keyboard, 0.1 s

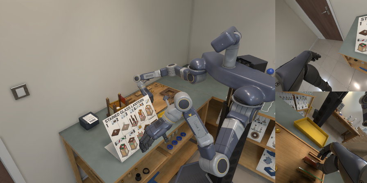R 61 867 1318, 0 100 0, 71 0 -70, 14, tips 15 32 124, 24 61 126, 6 61 125, -10 40 66, -22 39 60. L 48 600 582, 0 100 0, 97 0 26, 96, tips 15 12 123, 21 -106 124, 4 -106 125, -13 -107 122, -28 -104 102. Base. Camera 963, -2 49 87, 100 4 0

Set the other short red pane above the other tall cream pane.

R> f9
